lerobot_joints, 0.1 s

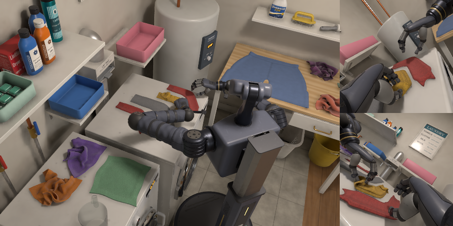R joints 41 38 -44 85 123 -36 -70, 615 -82 910, 32 65 -70, 31 62 72, 41, tips 15 19 124, 21 76 125, 4 75 125, -13 76 122, -28 77 109. L joints 78 36 -106 122 2 -71 97, 537 43 875, 45 -11 -88, -86 21 -47, 19, tips 15 -31 123, 21 -64 125, 4 -66 125, -13 -63 121, -28 -65 110. Torso joints 640. Base. Camera -680 726 2224, 63 -31 -71, -39 -92 6
{"right_j1.pos": 41.5, "right_j2.pos": 38.4, "right_j3.pos": -44.1, "right_j4.pos": 85.4, "right_j5.pos": 122.6, "right_j6.pos": -36.5, "right_j7.pos": -69.8, "right_grip.pos": 43, "right_thumb_x.pos": 14.6, "right_thumb_y.pos": 19.0, "right_thumb_z.pos": 124.2, "right_index_x.pos": 21.3, "right_index_y.pos": 75.6, "right_index_z.pos": 124.9, "right_middle_x.pos": 4.0, "right_middle_y.pos": 75.3, "right_middle_z.pos": 125.0, "right_ring_x.pos": -12.8, "right_ring_y.pos": 75.8, "right_ring_z.pos": 122.0, "right_little_x.pos": -27.7, "right_little_y.pos": 77.4, "right_little_z.pos": 109.5, "left_j1.pos": 78.4, "left_j2.pos": 35.7, "left_j3.pos": -105.7, "left_j4.pos": 121.5, "left_j5.pos": 2.1, "left_j6.pos": -71.4, "left_j7.pos": 96.8, "left_grip.pos": 19, "left_thumb_x.pos": 15.5, "left_thumb_y.pos": -31.3, "left_thumb_z.pos": 123.5, "left_index_x.pos": 21.1, "left_index_y.pos": -64.1, "left_index_z.pos": 125.3, "left_middle_x.pos": 4.2, "left_middle_y.pos": -66.0, "left_middle_z.pos": 125.1, "left_ring_x.pos": -12.6, "left_ring_y.pos": -63.2, "left_ring_z.pos": 121.5, "left_little_x.pos": -28.0, "left_little_y.pos": -65.2, "left_little_z.pos": 109.5, "t1.pos": 640.4, "forward.pos": 0.0, "left.pos": 0.0, "turn_left.pos": 0.0}

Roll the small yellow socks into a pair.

{"right_j1.pos": 41.5, "right_j2.pos": 38.4, "right_j3.pos": -44.1, "right_j4.pos": 85.3, "right_j5.pos": 122.6, "right_j6.pos": -36.5, "right_j7.pos": -69.9, "right_grip.pos": 43, "right_thumb_x.pos": 14.7, "right_thumb_y.pos": 18.7, "right_thumb_z.pos": 124.2, "right_index_x.pos": 21.3, "right_index_y.pos": 75.6, "right_index_z.pos": 124.8, "right_middle_x.pos": 4.0, "right_middle_y.pos": 75.4, "right_middle_z.pos": 125.0, "right_ring_x.pos": -12.7, "right_ring_y.pos": 75.8, "right_ring_z.pos": 122.0, "right_little_x.pos": -27.6, "right_little_y.pos": 77.5, "right_little_z.pos": 109.5, "left_j1.pos": 80.0, "left_j2.pos": 35.4, "left_j3.pos": -104.9, "left_j4.pos": 121.0, "left_j5.pos": 8.3, "left_j6.pos": -70.7, "left_j7.pos": 94.4, "left_grip.pos": 13, "left_thumb_x.pos": 15.4, "left_thumb_y.pos": -36.1, "left_thumb_z.pos": 122.0, "left_index_x.pos": 21.1, "left_index_y.pos": -59.2, "left_index_z.pos": 123.8, "left_middle_x.pos": 4.2, "left_middle_y.pos": -63.9, "left_middle_z.pos": 124.1, "left_ring_x.pos": -12.6, "left_ring_y.pos": -59.6, "left_ring_z.pos": 121.5, "left_little_x.pos": -27.4, "left_little_y.pos": -61.6, "left_little_z.pos": 109.5, "t1.pos": 640.4, "forward.pos": 0.0, "left.pos": 0.0, "turn_left.pos": 0.0}
